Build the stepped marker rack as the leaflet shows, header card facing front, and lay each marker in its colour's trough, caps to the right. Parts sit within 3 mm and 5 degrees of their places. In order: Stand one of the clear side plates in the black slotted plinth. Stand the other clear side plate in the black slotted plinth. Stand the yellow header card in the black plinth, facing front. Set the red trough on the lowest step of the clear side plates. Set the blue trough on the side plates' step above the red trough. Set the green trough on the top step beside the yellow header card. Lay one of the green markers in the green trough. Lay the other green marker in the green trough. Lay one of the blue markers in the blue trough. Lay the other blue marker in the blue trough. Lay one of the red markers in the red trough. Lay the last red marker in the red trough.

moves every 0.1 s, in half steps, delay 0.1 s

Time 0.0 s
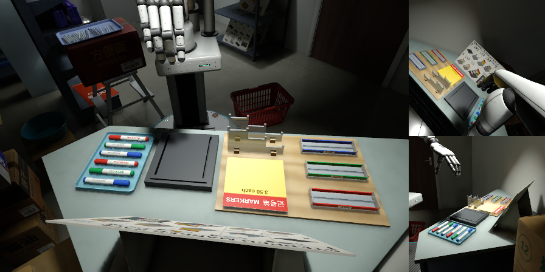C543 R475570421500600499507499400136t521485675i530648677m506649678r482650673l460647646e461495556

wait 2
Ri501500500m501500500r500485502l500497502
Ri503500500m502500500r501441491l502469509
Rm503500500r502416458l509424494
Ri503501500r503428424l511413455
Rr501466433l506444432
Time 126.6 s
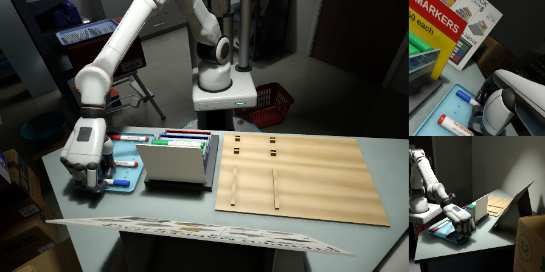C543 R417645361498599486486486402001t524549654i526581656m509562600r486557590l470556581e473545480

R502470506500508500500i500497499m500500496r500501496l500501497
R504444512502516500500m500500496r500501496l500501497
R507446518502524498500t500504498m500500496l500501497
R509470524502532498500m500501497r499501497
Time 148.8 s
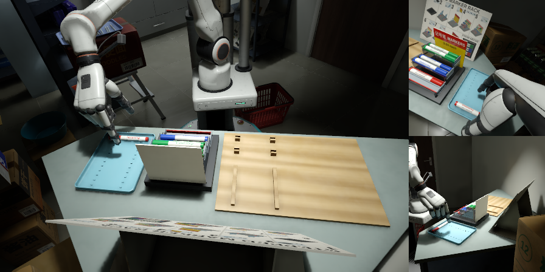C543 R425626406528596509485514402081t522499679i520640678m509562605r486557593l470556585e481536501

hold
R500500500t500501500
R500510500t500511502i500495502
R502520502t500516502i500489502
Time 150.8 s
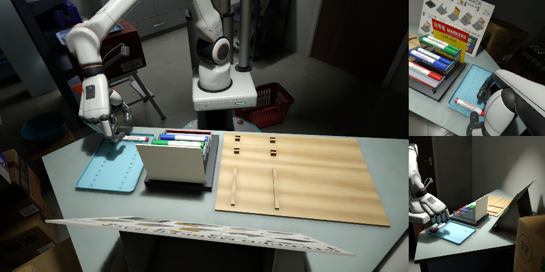C543 R425635406528596509485514402020t523535655i524593656m509562605r486557593l470556585e480537499

Rt500498500i500499500
Rt500499499i500498499m500500498r500501498l501500498
Rt500500501i499500500m500500501r499500500l501500500
Rt500501500i500498500m500500501
R500500502t500503499i500496499m500500497r500500498l500500498
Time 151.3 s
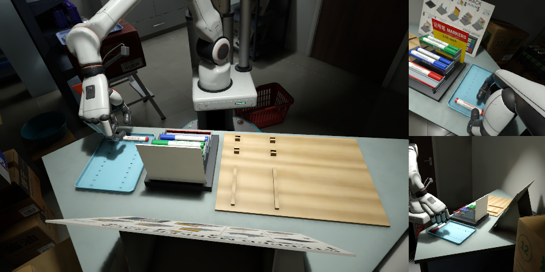C543 R425635406528596509485514402014t524541655i525591656m509561605r486557593l470556584e480537499

Rt500501500i500499500m500501500r500500501l500500501
R502512502500498500500t500502500i500501500l500500501
R502534500t500501501m500500503
R502548500
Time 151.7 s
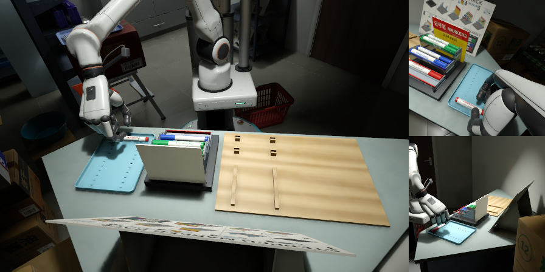C543 R425637407528596509486514402012t524542654i525590656m509562605r486557594l470556585e479537499

R502544502
R502526502
R500510502
R500502502500500502500
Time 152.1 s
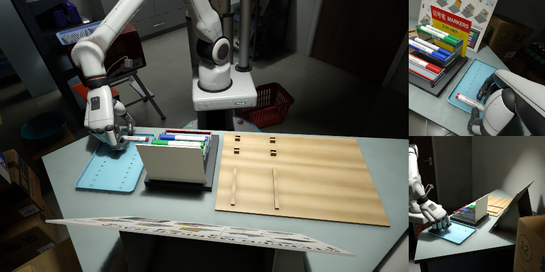C543 R425644406528595510486514402012t525543654i525591656m509561606r486557594l470556585e477538497

hold
hold
Rt499505500i500496500
hold
Rt500504500i501495500
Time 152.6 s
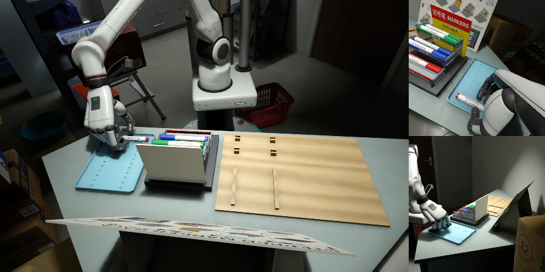C543 R425644406528596510486514402011t525544654i525590656m509561605r486557594l470556585e477538497

Rt500502500i500495500
Ri500495500
Rt500502500i500495500
Rt500503500i501495500
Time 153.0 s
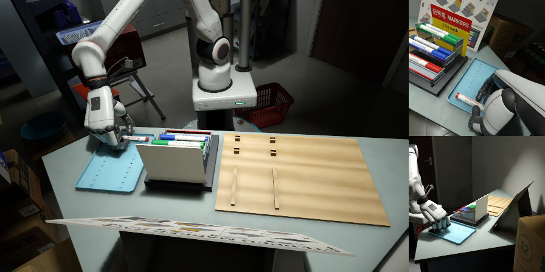C543 R425645406527596510486514402003t524548654i525584657m509561605r486557594l470556585e477538497

Ri501495500
Rt500499500i500499499
Rt500501499i500498498m500500498r500501498l501500498
Rt500503498i500497497m500499495r500500496l501500496
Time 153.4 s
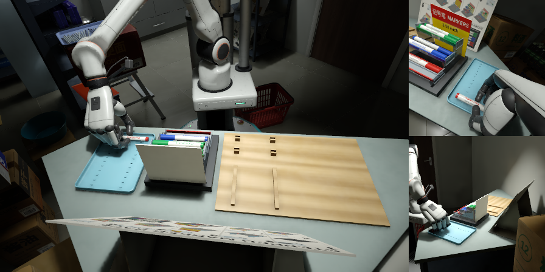C543 R425645406527596510486514402001t524549655i526581657m509561605r486557594l470556585e477538497

Ri501497499r500500496
R504482500498500500500t501504499m500500495r500500496l501501496
R506452500494500500500m500500495r500500496l501501496
R522428501478500503500i500496499r500501496
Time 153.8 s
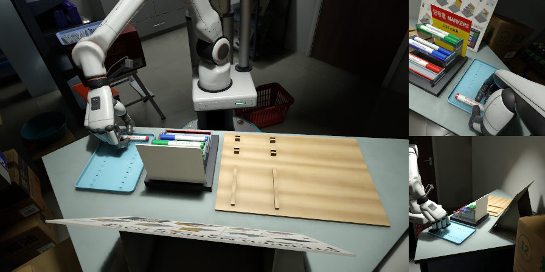C543 R425644406528596509486514402001t524549654i526581657m509561600r486557590l470556581e477538497

R550420504458498506500t501504498m500500496r500501496l500501497
R578432503450498508500i500496498m500500496r500501496l500501497
R598458496456500506500
R614482492468500503500m500501497r499501498l500501498
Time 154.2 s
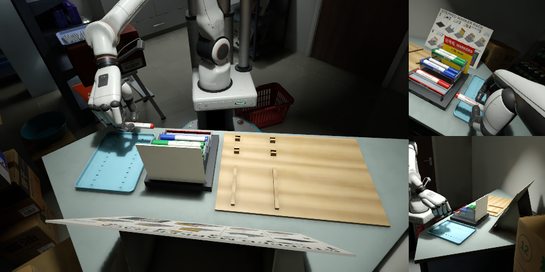C543 R435628405523596484487487402001t525549655i526581657m509561595r486558584l470558576e492533510

R620498488478500501500
R620502488482498501500m500502499r499502499
R612504490484498501500
R596504490486500499500
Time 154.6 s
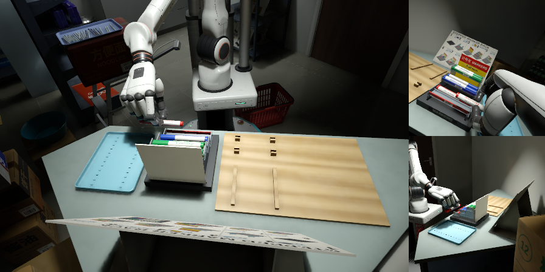C543 R460626401520592466487468406001t525549655i526581657m509562592r486558582l469559575e506532524

R574504493488500498500
R548502496492498498500
R524500497496498498500
R510498498
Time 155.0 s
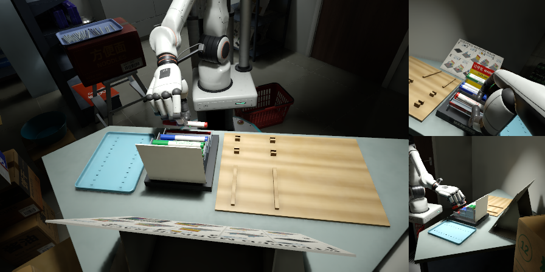C543 R476626399519589458488460409002t525549655i526581657m509563592r485559582l469559575e510533532

hold
hold
hold
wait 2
R498502500
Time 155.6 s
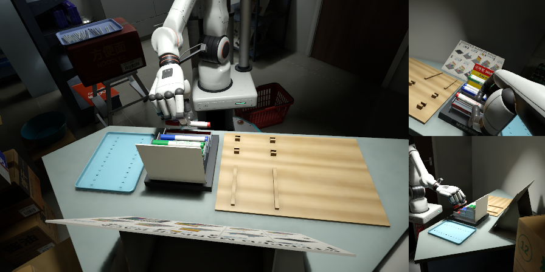C543 R477626399520588458488460409002t525549655i526581657m509563592r485559582l469559575e510533532

hold
R498500502
hold
hold
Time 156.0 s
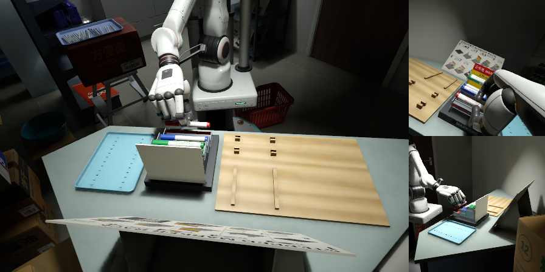C543 R477627399520588458488460409002t525549655i526581657m509563592r485559582l469559575e510533532

R498508494498500504500
R498516490498500508500
R500520492
R500518494
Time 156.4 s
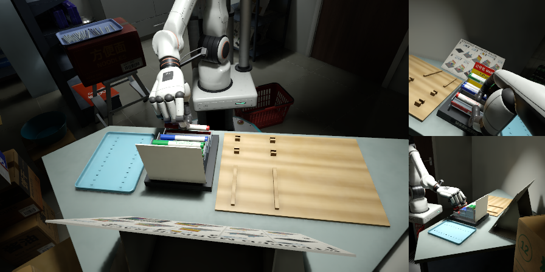C543 R476629398517589457489459410002t525549655i526581657m509563592r485559582l469559575e509533531

R498512494
R500506496
R500502500
hold
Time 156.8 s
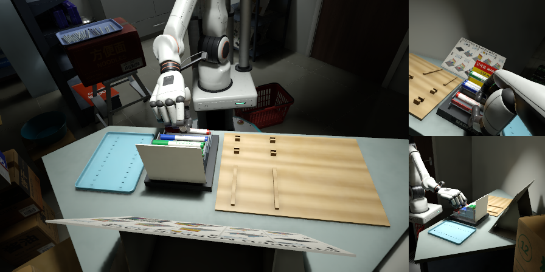C543 R476631396517589457489459410002t525549655i526581657m509563592r485559582l469559575e507533528

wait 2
Rt500502499i501498499
R500498500t500499500i500499500
Ri500501500
Rt500498500i499502500
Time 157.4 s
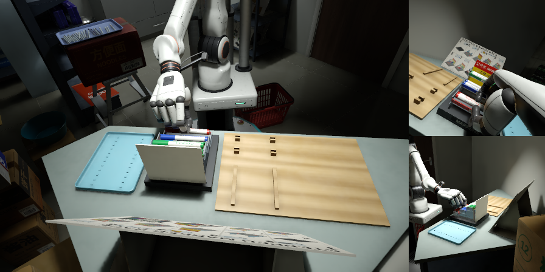C543 R476631397517589457489459410002t525549655i526581657m509563592r485559582l469559575e507533528

Rt500497500i499503500
Rt500499500i500504500m500498504r500499503l501498503
R498494504i500503500m500499508l500498505
R489466514502500500500t500496500i499508500m500500509r500498509l500500505
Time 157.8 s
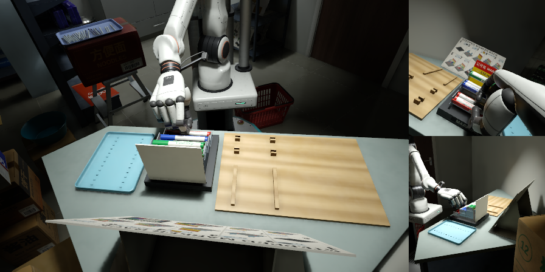C543 R476631397517589457489459410006t525546655i525584657m509563593r485559583l469558575e507533528

R475438525504500500500t499489501i498512499m499500508l500500504
R451436520512502502500t499488500i498512499m499500503r500499506
R430450509520502501500m500500503r500500503l500500502
R414458501526500501500m500500503r500500502l501500502
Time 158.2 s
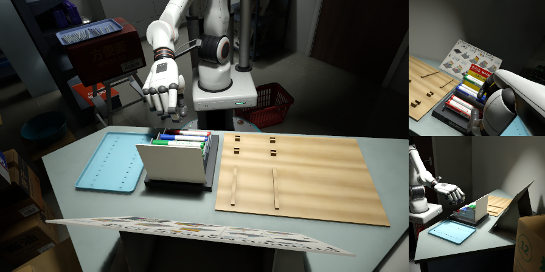C543 R471621401516590461489462408020t524538655i524596656m509562603r486557591l469557581e512534533

R402458500528502503500
R394456498532502503500r500500501l501499501
R394456498532502503500l500499501
R400458500530504503500
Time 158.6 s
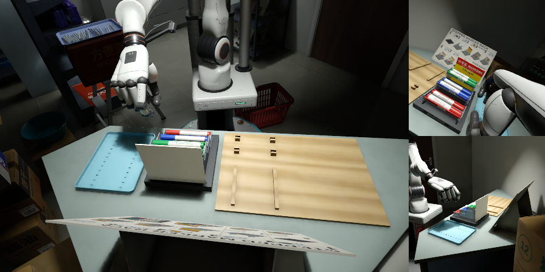C543 R450612402516597479488481402025t524534655i524599656m509562606r486557594l469557583e505532523

R420466501524502503500l501499501
R444476500516502503500l501499501
R472488499
R494496500502500502500
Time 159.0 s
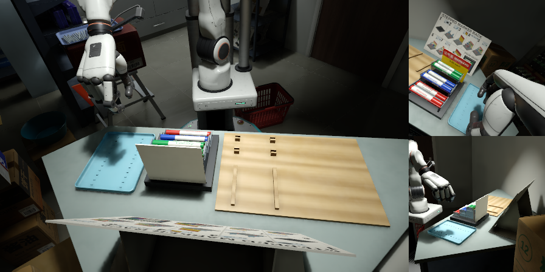C543 R433605403515599497487499401025t524534655i524599656m509562606r486557594l470556584e495532512

hold
hold
hold
hold
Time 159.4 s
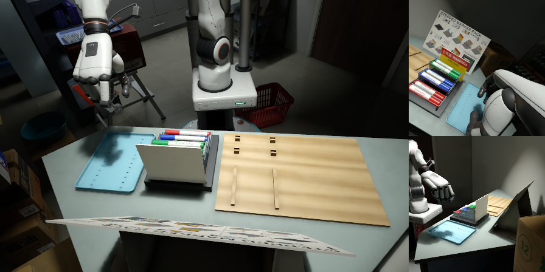C543 R432605403514599498487500401025t524534655i524599656m509562606r486557594l470555584e494533511

R502498502
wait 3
Rt500500501i500501502
Rt500494508i498509511
Rt500479519i497526520
Rt502461520i498536518
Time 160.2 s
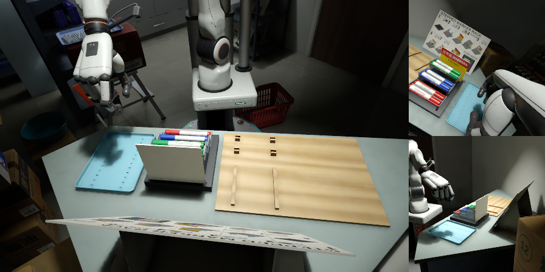C543 R432605403514599498487500401027t524533657i523601660m509562606r486557594l470555584e494532511

Rt502462513i500537508
Rt498471502i502520501
Rt496487498i501510498
hold
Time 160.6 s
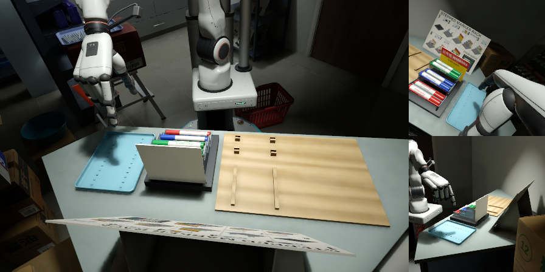C543 R432605403514599498487500401093t525489677i521646677m509562606r486557594l470555584e494532511

hold
hold
hold
R525494483498500502500t500510501i500497500
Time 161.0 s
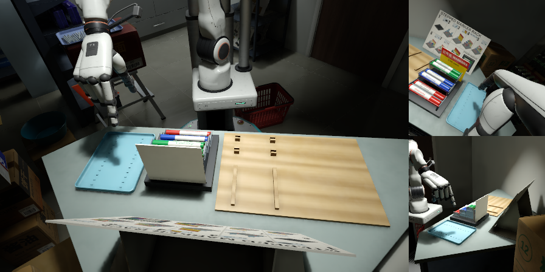C543 R432605403514599498487500401096t521485675i522643678m509562606r486557594l470555584e494532511

R549488462496500506500t500515501i500491500
R560484454496500508500t500516501i500492500
R560482454494500506500t500513500i500494498
R562482454494500506500t500513500i500493499
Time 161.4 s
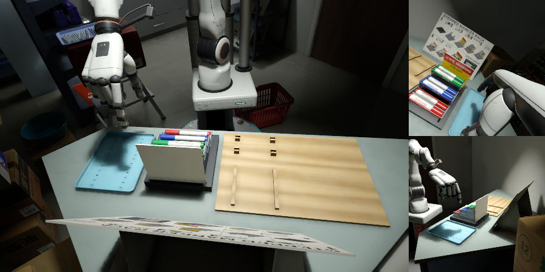C543 R442603395510599496486497401075t521501677i522633679m509562606r486557594l470555584e497532513

R560482454494502506500t500513500i500489500
R560482452492502506500t500513500i500487500
R560484454492500506500t500511500i500488500
R560484454494500506500t500510500i500489500
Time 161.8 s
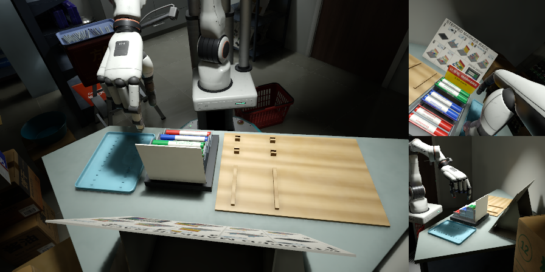C543 R454599384505600492486493401053t521516677i522620678m509562606r486557594l470555584e499532514

R560484452494500506500t500509500i500488500
R558486452492500506500t500509500i500488500
R554486448492500506500t500509500i500488500
R540488438494500504500t500509500i500488500
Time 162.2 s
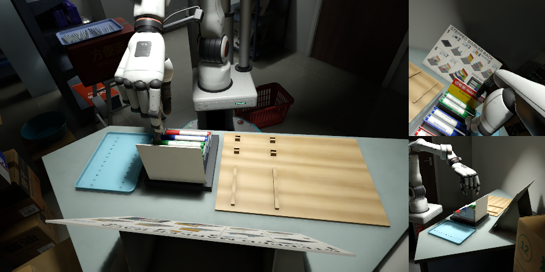C543 R467596373499599488486488402035t521528677i522605678m509562606r486557594l470555584e499532512

R524496433496500502500t500509500i499488500
R506502436t500510500i500488500
R496502446t500510500i500488500
R493502468t500510500i500494500
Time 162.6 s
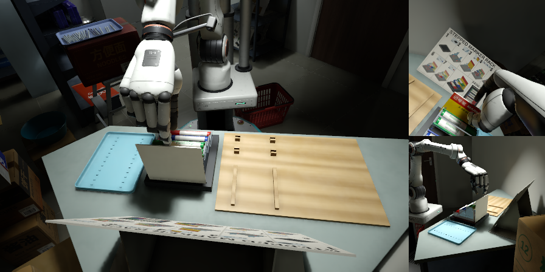C543 R471595358498599487486487402016t521539677i522591678m509562606r486557594l470555584e497534502

R496500488t500501500i500497499
Rt500504499i501493498m500500497r500501497l500501498
Rt500503500i500499500m500501500r500501500l501500500
Rt500503500i500499500m500500499
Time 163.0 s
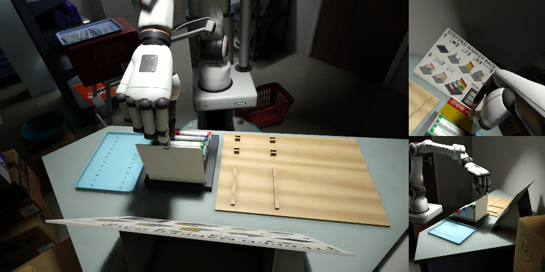C543 R470596355498599487486486402006t522545676i523583677m509562604r486557593l469556583e496535497

Rt500505499i500497499m500500497r500500497l501500498
Rt499500500i500501500m500500501r500499500l500500501
Rr500500501
Rt500499501
R498496504
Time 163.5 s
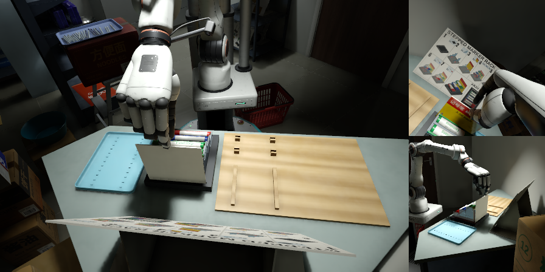C543 R470596355498599486486486402004t521548676i523584678m509562605r486557594l470555584e496535497

hold
hold
hold
R500516500
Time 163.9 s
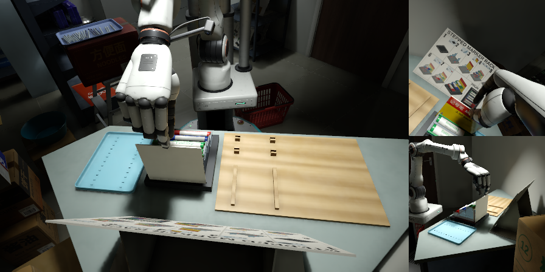C543 R470596356498599486486486402004t521548677i523584678m509562606r486557594l470555585e496535498

R500532498502500500500
R502534498
R502526502
R500516504
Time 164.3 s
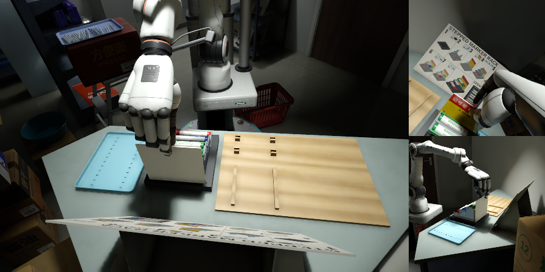C543 R470602355498599487486487402004t521548677i523584678m509562606r486557594l470555585e496535496

R498508502
R500502506
R500500510
R500496510
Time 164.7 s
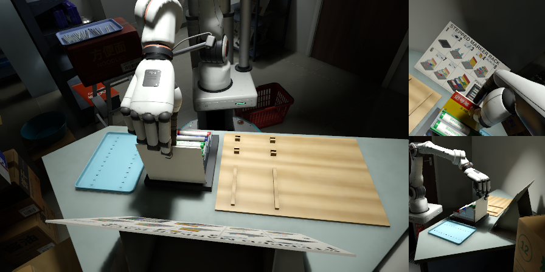C543 R470604356498599487486487402004t521548677i523584678m509562606r486557594l470555585e496535497

R500498510
R502498512
R502498512
R500498510
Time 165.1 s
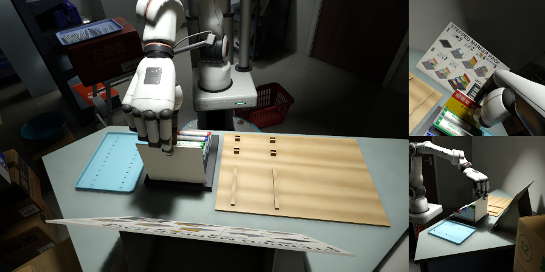C543 R471604358498599487486487402004t521548677i523584678m509562606r486557594l470555585e496534499

R500498508
R500498506
hold
hold
R500498504
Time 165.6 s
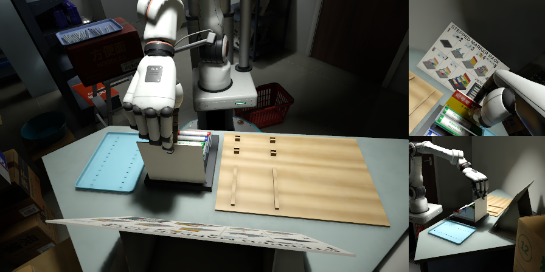C543 R471604359498599487486487402004t521548677i523584678m509562606r486557594l470555585e497534500

R500498506
hold
R500498504
R500498506
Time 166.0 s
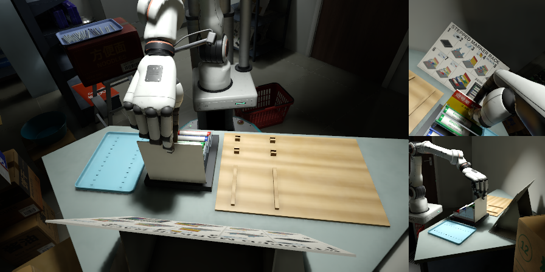C543 R471604359498599487486487402004t521548677i523584678m509562606r486557594l470555585e497534500

hold
hold
R500498502
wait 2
R498498494
R497492486
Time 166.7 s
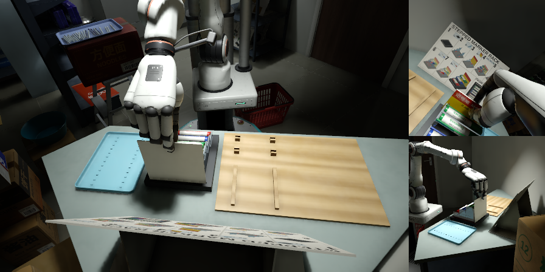C543 R471604360498599487486487402004t521548677i523584678m509562606r486557594l470555585e497534501

R498474490
R500456498
R500462502
R500482502
